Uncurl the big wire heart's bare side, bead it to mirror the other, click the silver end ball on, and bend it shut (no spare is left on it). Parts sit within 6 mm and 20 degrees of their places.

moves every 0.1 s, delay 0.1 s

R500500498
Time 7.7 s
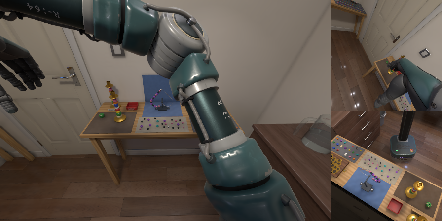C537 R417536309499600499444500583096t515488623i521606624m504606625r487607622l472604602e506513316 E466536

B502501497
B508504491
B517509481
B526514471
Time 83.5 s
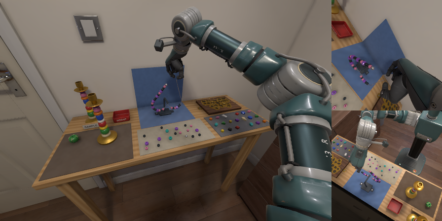C534 R513547385527596507448508585012t517527607i519564608m506544569r490541562l478540555e571529313 E482533

R506500454499500503500i499501500m500500503r500500502
R506503446499500505500r500500502l500500501
R499513447498500506500l500500501
R492525452498500506500m500500501
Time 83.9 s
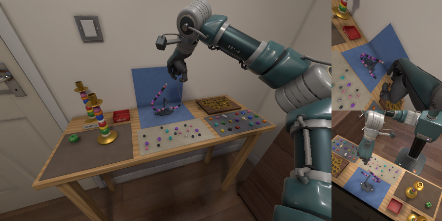C534 R514546368523597507448506585014t517526606i517568608m506544573r490540565l479539558e582531308 E482533

R484537464498500506500
R478545474498500506500e510516499
R475549481497500506500e504514502
R475549482497500505500
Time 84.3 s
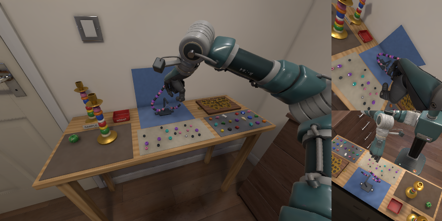C534 R508560353514599505447503585014t517526606i517568608m506544574r490540566l479539559e589537305 E482533

R476549483498500506500
R476549483499500506500
R481546486499500506500
R487542490498500506500
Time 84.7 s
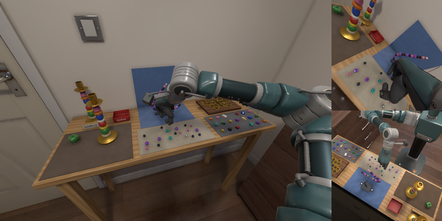C534 R498581346506600502447502585014t517526606i517568608m506544574r490540566l479539559e589543308 E482533

R494533495
R498523498500500502500
R499512498500500501500e502503499
hold
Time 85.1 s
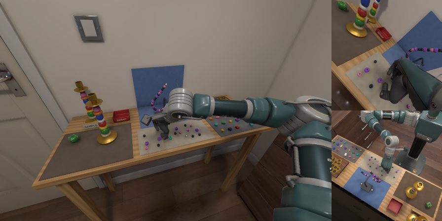C534 R495595344501600500447500585014t517526606i517568608m506544574r490540566l479539559e590550309 E482533

R499499499
hold
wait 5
R498507498
R496514497
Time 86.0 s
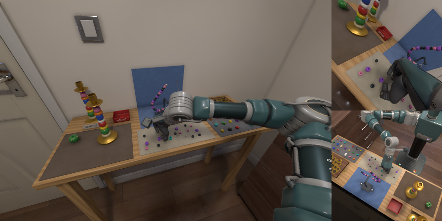C534 R494597344500600500447500585014t517526606i517568608m506544574r490540566l479539559e590550309 E482533

R497515497
R499511498
R500507499
R499504499
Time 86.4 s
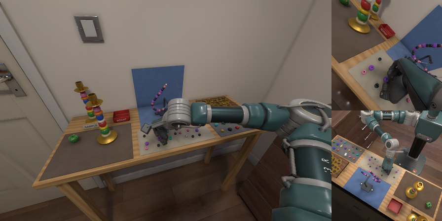C534 R494602343500600500447500585014t517526606i517568608m506544574r490540566l479539559e589552310 E482533

R499502499
hold
hold
Rt500505500i500496500
hold
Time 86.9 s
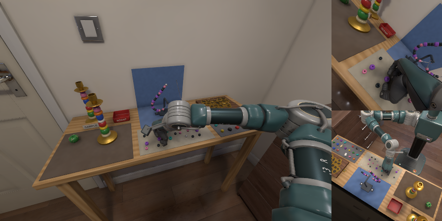C534 R494603343500600500447500585014t517526606i517567607m506544574r490540566l479539559e589553310 E482533

Ri500496500
Ri500496501
Rt500501500i500496501
Rt500501500i500496500
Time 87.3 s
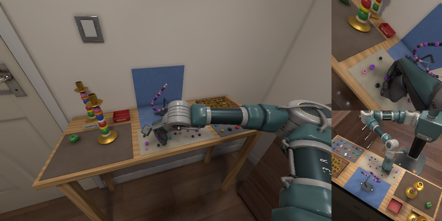C534 R494604343500600500447500585007t518531606i518563607m506544574r490540566l479539559e589553310 E482533

Rt500503500i500498500
Rt500500499i500499499m500500499
Rt501502498i501497498m500500497r500500497l500501498
Rl501500497
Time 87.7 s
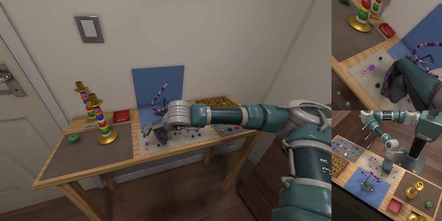C534 R494603343500600500447500585006t517532606i518561608m506544574r490540566l479539559e589553310 E482533

R499496499t500503499i500496499m500500497r500500497l501500497
R499490498m500500497r500500497l501501498
R500479499m500500497r500500497l500500498
R502469501501500498500t500503499m500500497r500500497l500500498
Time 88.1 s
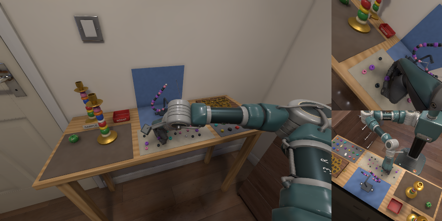C534 R494603343500600500447500585005t518533606i518560607m507544571r490540562l479539556e589552310 E482533

R506460505502500496500m500500497l500500498
R511453508502500495500e501479494
R516449511501500495500m500500497r499501499l500501499
R519448513501500495500
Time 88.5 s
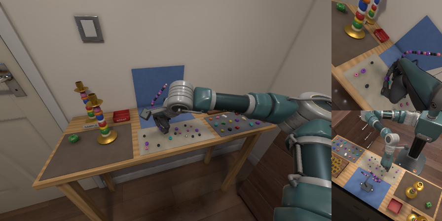C534 R496587345505600502447501585004t518533606i518560607m507544567r491540559l479540554e589545308 E482533

R520450514501500495500
R520450514501500495500m500501500r500501499l500501499
R520450514502500495500
R520450515502500494500
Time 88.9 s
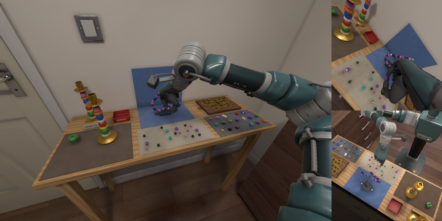C534 R505565351511599503447503585005t518533606i518560607m507544564r490541558l478541553e589538306 E482533

R517455522501500494500e489481500
R512462533501500495500e483482504
R505474543502500495500e476486510
R499488550502500495500e471491515
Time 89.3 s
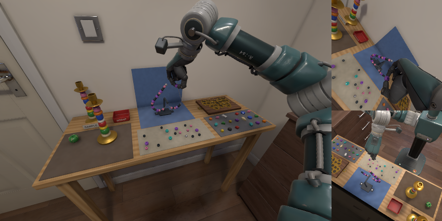C534 R513546361518598505447506585005t518533606i518560607m507545565r490541558l478541552e585531306 E482533

R495498549502500495500
R495504541502500495500
R497506528502500496500
R499508515
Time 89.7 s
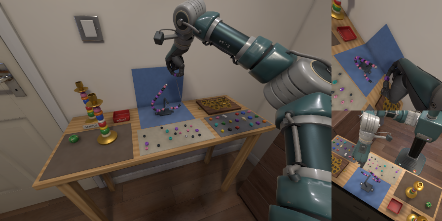C534 R512544381525597506448508585005t518533606i518560607m507545565r490541558l478541552e573528312 E482533

R500507505
hold
hold
hold
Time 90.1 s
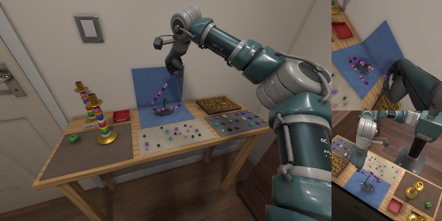C534 R512547385527596507448508585005t518533606i518560607m507545565r490541558l478541552e571529313 E482533

hold
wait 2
R501504498
R502508498
R503508499
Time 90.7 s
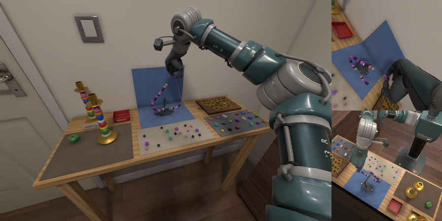C534 R513548385527596507448508585005t518533606i518560607m507545565r490541558l478541552e572530313 E482533

R502505499
R501505499
R500506499
R500504499
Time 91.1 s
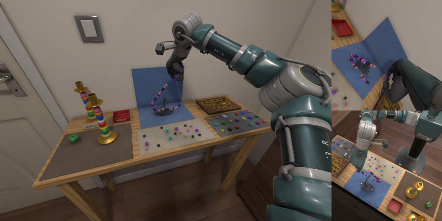C534 R514551385527596507448508585005t518533606i518560607m507545565r490541558l478541552e573531313 E482533

hold
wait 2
R500501499t500501499i500498499
R500502499t499500500i500499500
R500502499t500499500i500501500
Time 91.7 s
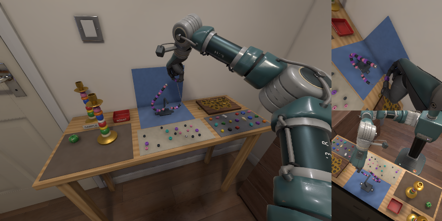C534 R514552385527596507448508585005t518533606i518561608m507545565r490541558l478541552e574532313 E482533

Rt500498500i500502500
R499497498t501497500i500502500
R498493498t500497500i500503500
R495485498t499496500i499505500m500499503r500500502l500500502
